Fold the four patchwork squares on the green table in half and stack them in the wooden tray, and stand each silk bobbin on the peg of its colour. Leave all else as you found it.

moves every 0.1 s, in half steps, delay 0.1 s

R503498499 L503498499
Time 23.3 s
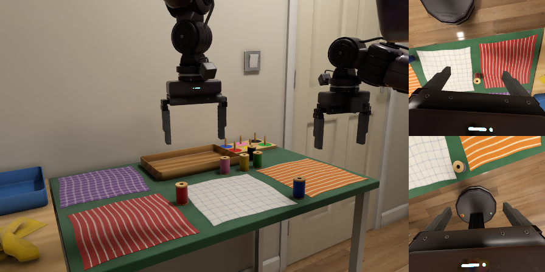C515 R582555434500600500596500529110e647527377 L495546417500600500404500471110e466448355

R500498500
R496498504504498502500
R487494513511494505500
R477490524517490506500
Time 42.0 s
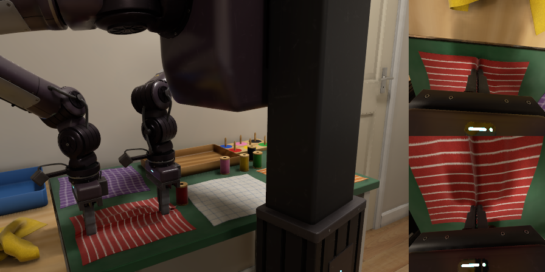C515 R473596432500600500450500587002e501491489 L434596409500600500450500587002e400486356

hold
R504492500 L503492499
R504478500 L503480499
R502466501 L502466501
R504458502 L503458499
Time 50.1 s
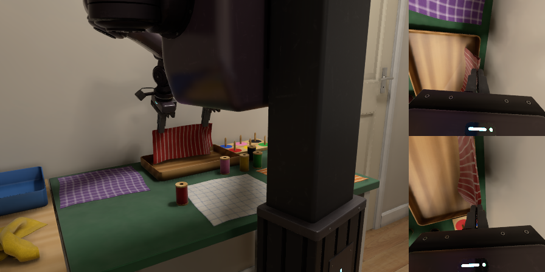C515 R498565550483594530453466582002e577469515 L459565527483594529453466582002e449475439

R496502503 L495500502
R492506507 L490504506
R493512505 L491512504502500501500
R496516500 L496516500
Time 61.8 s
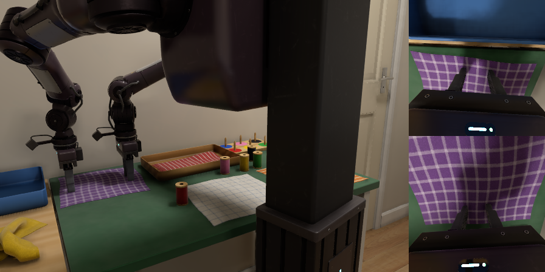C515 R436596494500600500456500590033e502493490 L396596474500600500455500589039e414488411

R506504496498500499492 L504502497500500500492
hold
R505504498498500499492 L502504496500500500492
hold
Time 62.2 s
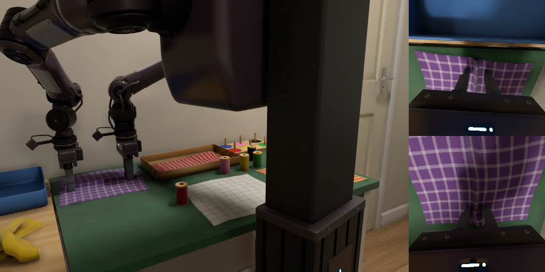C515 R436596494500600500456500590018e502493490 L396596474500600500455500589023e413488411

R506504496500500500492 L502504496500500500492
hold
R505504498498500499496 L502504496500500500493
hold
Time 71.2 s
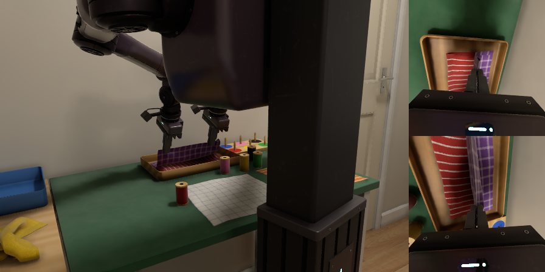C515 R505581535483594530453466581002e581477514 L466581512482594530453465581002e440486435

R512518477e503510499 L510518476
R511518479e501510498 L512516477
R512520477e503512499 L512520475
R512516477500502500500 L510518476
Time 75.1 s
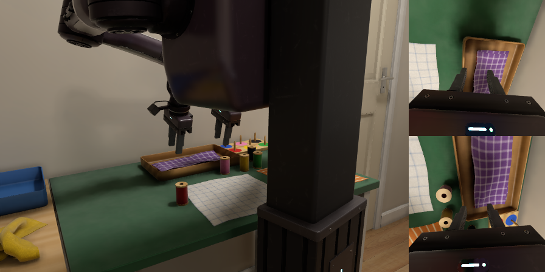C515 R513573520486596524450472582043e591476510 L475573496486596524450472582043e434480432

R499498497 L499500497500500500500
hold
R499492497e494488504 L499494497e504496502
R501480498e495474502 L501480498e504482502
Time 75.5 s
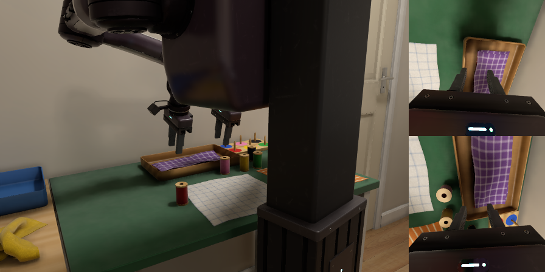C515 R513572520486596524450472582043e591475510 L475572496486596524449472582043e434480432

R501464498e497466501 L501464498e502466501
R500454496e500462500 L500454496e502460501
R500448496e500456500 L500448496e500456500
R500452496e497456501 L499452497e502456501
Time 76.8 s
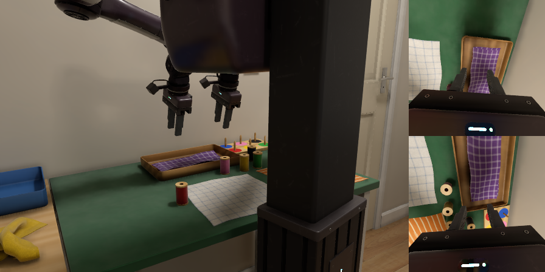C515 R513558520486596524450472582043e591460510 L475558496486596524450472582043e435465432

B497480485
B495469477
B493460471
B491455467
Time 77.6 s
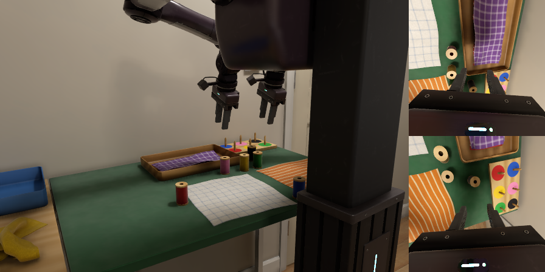C515 R564558536490596526464472589043e642460513 L522558518490596526464472589043e474465464

B492459469
B494467475
B496476482
B498486490
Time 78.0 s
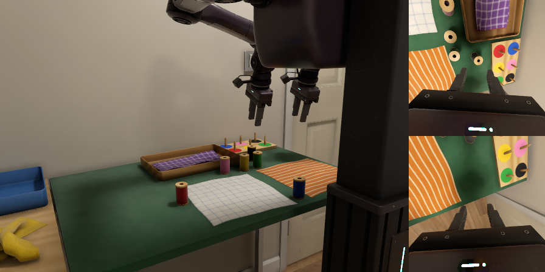C515 R591558541492596526472472592043e664460512 L548558527492596526472472592043e493465476

hold
hold
hold
hold
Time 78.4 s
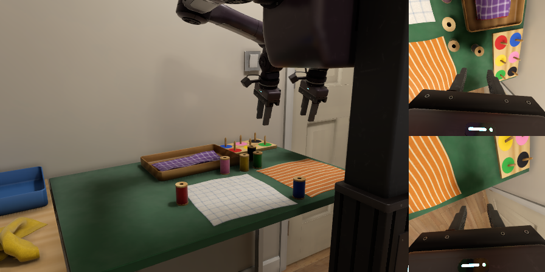C515 R593558541492596527473472592043e666460512 L549558528492596527472472592043e494465476

R507500499500500500500
hold
hold
hold
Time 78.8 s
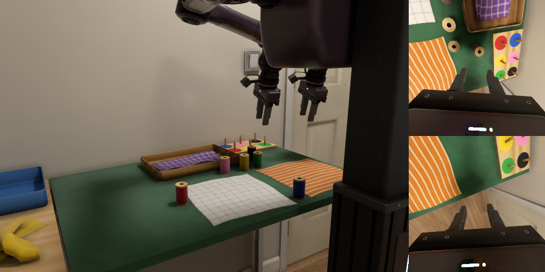C515 R594558541492596526473472592043e666460511 L551558528492596527473472592043e495465477

R496496496
hold
R502500492498498499500 L503500490498498499500
R505506480495496497500 L508506470495496497500
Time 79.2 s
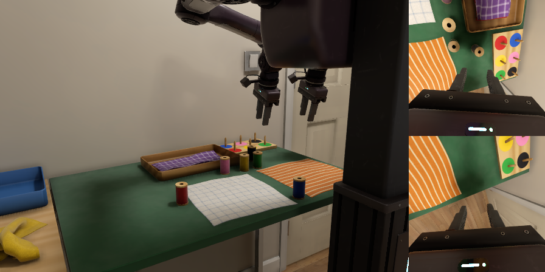C515 R594558541492596526472473592043e666460512 L550558528492596527472472592043e495465477

R507514463492492498500 L512514450492492498500
R508520448488488496500 L515520434488488496500e508508502
R510526440487486496500 L520526423487486496500e510502503
R512532439487486496500 L519532422485488495500e506512501
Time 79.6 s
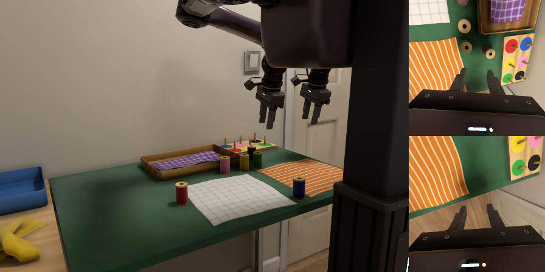C515 R596562533493598519465480592043e667462511 L553562517493598519465480592043e495467477

R514534440487488494500 L520536423485488495500
R514538440487490494500 L521538426487490494500
R515538443487492494500e496522503 L522540428489492495500
R518540442489492495500e497522501 L523542431489492495500
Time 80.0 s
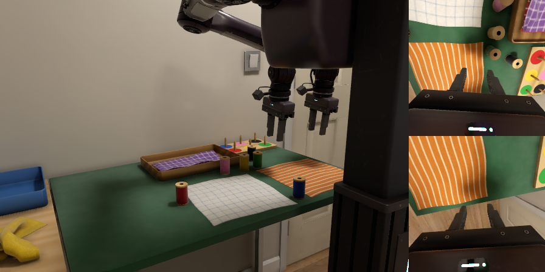C515 R599570520496600508457491590043e666465512 L558570500496600509457491590043e496474476

R521546444491492496500 L526546435489494495500
R519552449491494496500 L525552441491494496500
R516558459493496496500e492532503 L520560452493496496500
R510568471e486534506 L511568470
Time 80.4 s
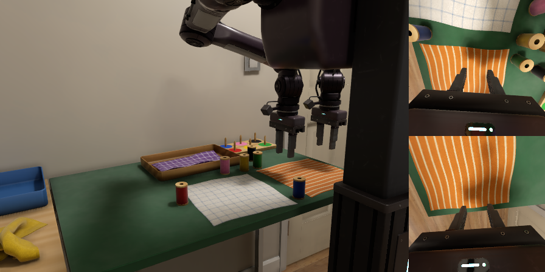C515 R603581509500600501452499588043e665471512 L564581487499600501452499588043e498484474

R506568483e481532511 L504568482e513546487
R502552492 L502554492
R500534496 L500534496
R499514497 L499514497
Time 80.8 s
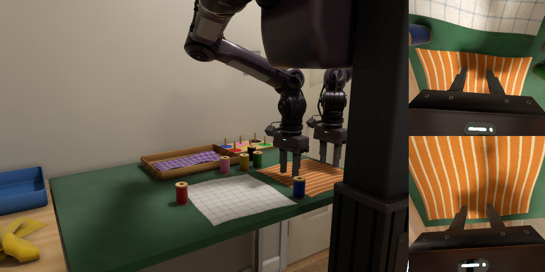C515 R605594506500600500452500587043e661476514 L565595484500600500452500588043e501491472

hold
hold
hold
hold
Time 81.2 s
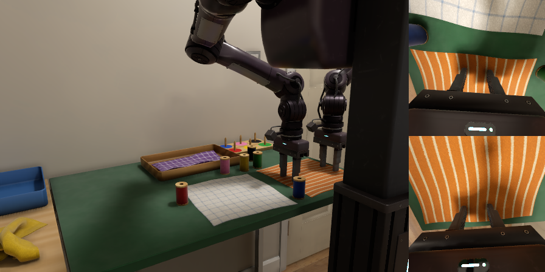C515 R605596506500600500452500588043e661476514 L565596484500600500452500588043e501491472

R499500497 L498500499
L498502499
R499500497 L499504497
R499500497 L499504497
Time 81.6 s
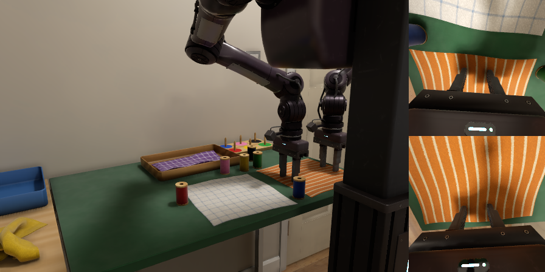C515 R605596506500600500452500588043e661477514 L565596484500600500452500588043e501492472

L499504497
R501502498
hold
hold
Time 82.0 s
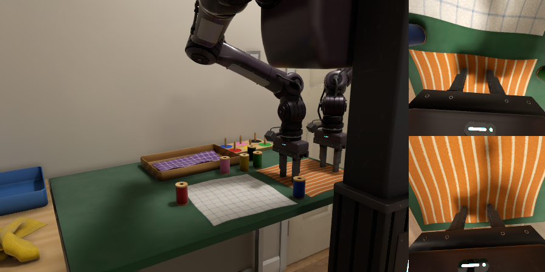C515 R605596506500600500452500588043e661477514 L565596484500600500452500588043e501492472

hold
R498500499
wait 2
R498500499500500500492 L499504497500500500492
hold
L499502497
R501502498
R501502498500500500492 L499504497500500500492
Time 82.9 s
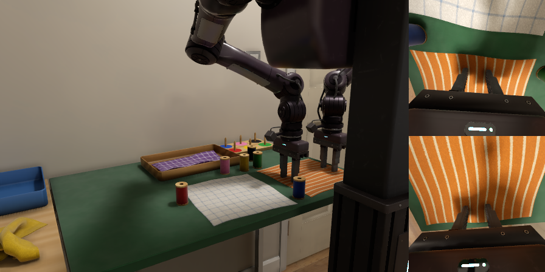C515 R604596506500600500452500588035e661477514 L565596484500600500452500588035e501492472

hold
R499502497500500500492 L499502497500500500492
hold
R501502498500500500492 L499504497500500500492
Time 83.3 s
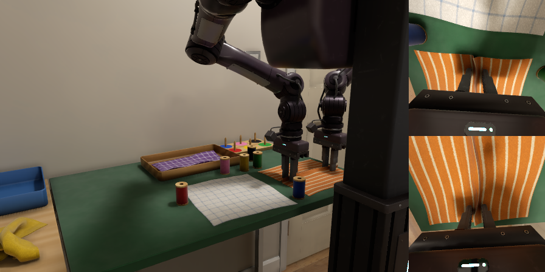C515 R604596506500600500452500588020e661477514 L565596484500600500452500588023e501492472

hold
R501502498500500500495 L497504496500500500494
hold
R502502496500500500497 L497502496500500500497
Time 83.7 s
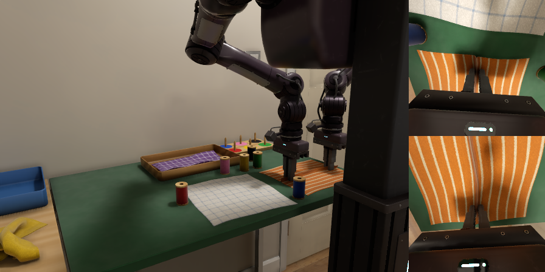C515 R604596506500600500452500588006e661477514 L565596484500600500452500588009e501492472

hold
L498504499500500500497
hold
R501502498501500498497
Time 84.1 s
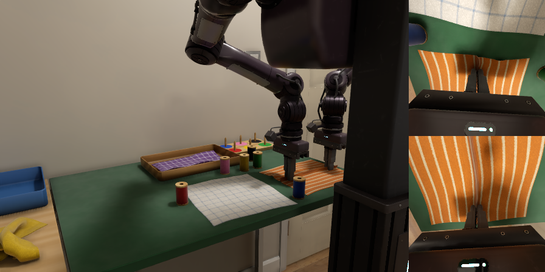C515 R604596506500600500452500588002e661477514 L565596484500600500452500588002e501492472

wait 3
L496502498
R501504498
L498504499
hold
R501502498
hold
hold
R501486498 L496486498
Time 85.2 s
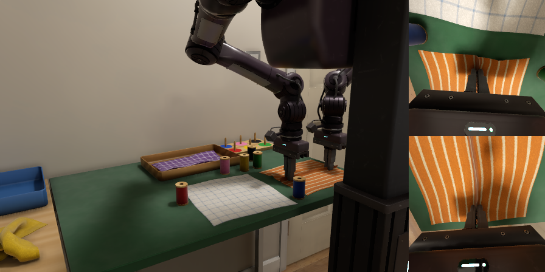C515 R604596506500600501452500588002e661477514 L565596484500600500452500588002e501492472

R501468498 L496468498
R501448498 L498450499
R502438496498502499500 L500440496
R502434496 L497434496
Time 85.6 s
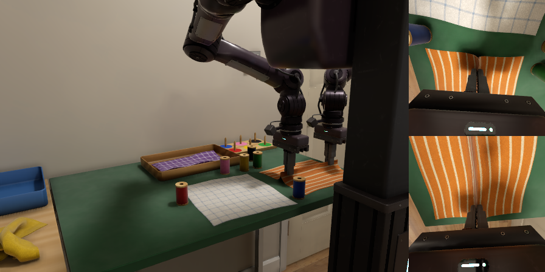C515 R605588506500600500452500588002e665473511 L565588484500600500452500588002e498488473

R499434497500500500500 L496434498e490458511
R497436501 L496434500e499444515
R496436503 L495436502e499436515
R495436506 L493436505e498432513
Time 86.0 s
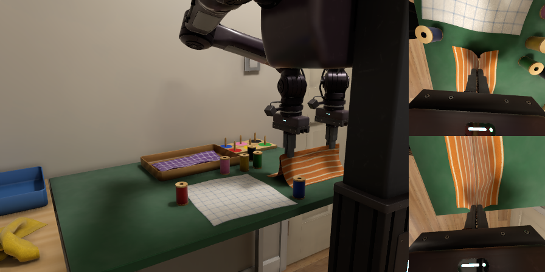C515 R604574506499600500452500588002e670468508 L564574485500600500452500588002e497476476

R490438511 L489436508e492434507
R484440514 L480440513502500501500e489430504
R475444519e487482518 L473446518e487436498
R466452523504500500500 L462452522503500504500e477452493
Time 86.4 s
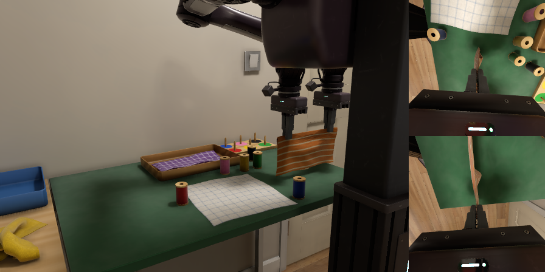C515 R602561509499600500452500588002e669464508 L562561488500600501452499588002e494462476

R455462527505500503500 L454460524504498504500e470466489
R449470526507500504500 L448470523507498504500e473466487
R446474527509500504500 L445474526509500504500e472448484
R444480528509498504500 L443480525508500506500e477454484
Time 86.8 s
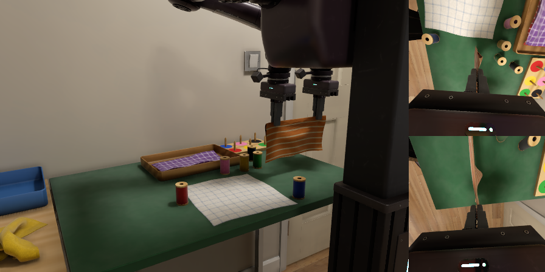C515 R592553515497600504452495588002e662462515 L552553493498600505451494587002e487452473

R442486527507498504500 L441486524506500505500
R440494526507500504500 L437494522507500504500
R437498524507500504500 L436498522507500504500
R436500522507500504500 L435500519506500505500
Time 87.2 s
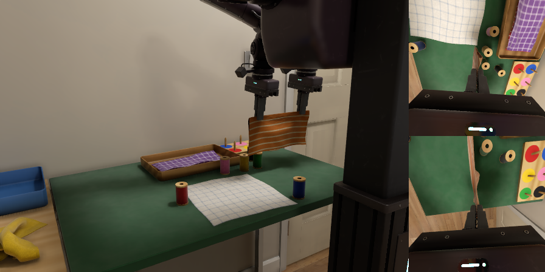C515 R579550522494599509452489587002e651461522 L539550499495599511452488587002e480448469

R437500518507500504500e437496529 L433500518506498505500
R438500516507500504500e436494522 L434500516505498503500e459506475
R436500517507500504500 L435500514505500503500
R436502517505500503500 L433500514504500504500
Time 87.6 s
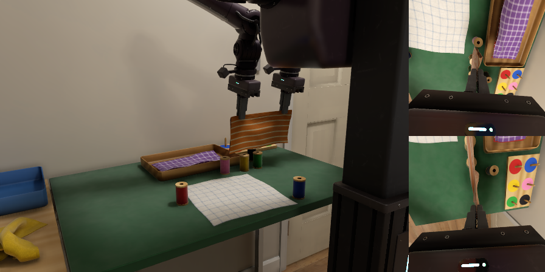C515 R565550526492599514452484586002e638460527 L525550504493599515451484586002e471448463

R437502515505500503500 L433500514506500505500
R437500515505500503500 L435500514
R437500515506500501500 L436500513505500503500
R437500515507500504500 L433500514507500504500
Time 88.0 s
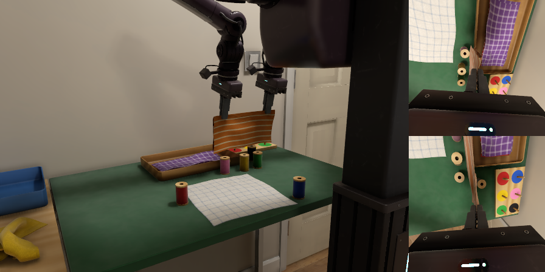C515 R551550530490598517452480586002e625461530 L511550507490598518452479585002e464447456

R437502515507500504500 L433500514506498505500
R438502516505500503500 L435500514504498504500e482496478
R439502519505498503500 L436500517504500504500
R439500519505498503500e441498497 L435500519505500503500
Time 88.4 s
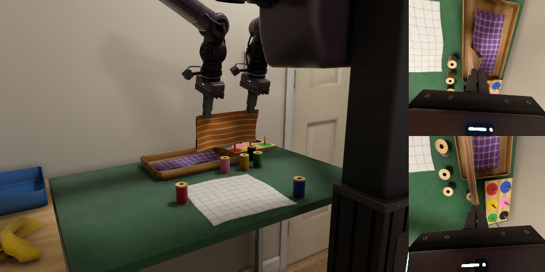C515 R537550534488597521453476585002e613461530 L497550511488597522452475584002e459446450

R438500521505500503500 L436500517505500503500
R440502522505500503500 L436500517504498504500
R440506522505500503500 L437502520504498504500
R441506524505500503500 L437504522504500504500
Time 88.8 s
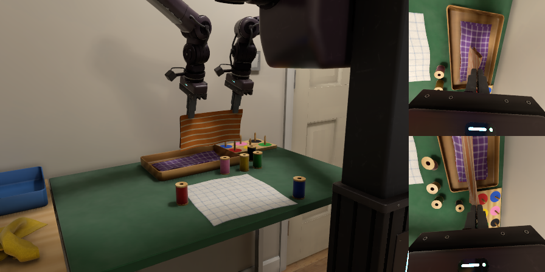C515 R523550538486596524453472584002e601462528 L483550515486596525452471583002e455447445

R443508525507500504500 L439508523504500504500e487522487
R443512525 L440510522e487528489
R443514525505500503500 L440512522505498503500e492522494
R446518527505500503500 L441516524
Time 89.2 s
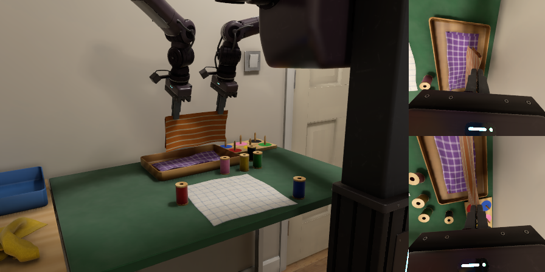C515 R509552544484595527453469583002e589464525 L470552521484595528453468582002e452451442

R449524526 L445522524503500504500
R457534528504500502500 L454532524
R468542524 L464540522e505542516
R482540518 L477538515e504544511
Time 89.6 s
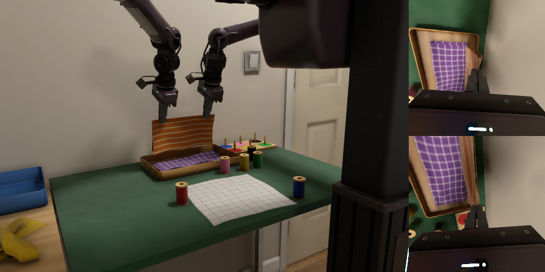C515 R498558549483594529453467582002e578469519 L459558526483594529453466582002e452456443

R492530512 L489528508e506530514
R499516506 L496514503
R506506501
hold
